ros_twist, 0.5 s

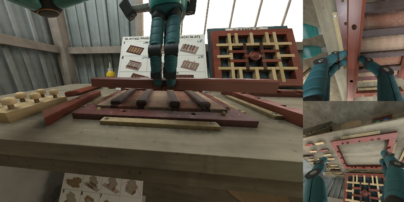R 370 -371 203, 29 -17 -94, 2 98 -17, 126, tips 0 -75 146, 12 74 147, -12 74 147. L 385 45 81, 0 0 -100, 100 0 0, 26, tips 0 22 145, 12 -22 146, -12 -22 146. Base. Head 14 17. Camera 181 23 96, 93 23 -30, 25 -97 0

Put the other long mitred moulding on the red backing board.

right_twist: {linear: {x: 0.000, y: 0.000, z: 0.000}, angular: {x: 0.00, y: 0.00, z: 0.00}}
right_gripper: {position: 0.126}
right_thumb: {thumb_x: 0.000, thumb_y: 0.000, thumb_z: 0.000}
right_index: {index_x: 0.000, index_y: 0.000, index_z: 0.000}
right_middle: {middle_x: 0.000, middle_y: 0.000, middle_z: 0.000}
left_twist: {linear: {x: 0.000, y: 0.000, z: 0.000}, angular: {x: 0.00, y: 0.00, z: 0.00}}
left_gripper: {position: 0.011}
left_thumb: {thumb_x: 0.000, thumb_y: 0.000, thumb_z: 0.000}
left_index: {index_x: 0.000, index_y: 0.000, index_z: 0.000}
left_middle: {middle_x: 0.000, middle_y: 0.000, middle_z: 0.000}
cmd_vel: {linear: {x: -0.027, y: -0.083}, angular: {z: 0.288}}
head: {pan: 0.00, tilt: 0.00}
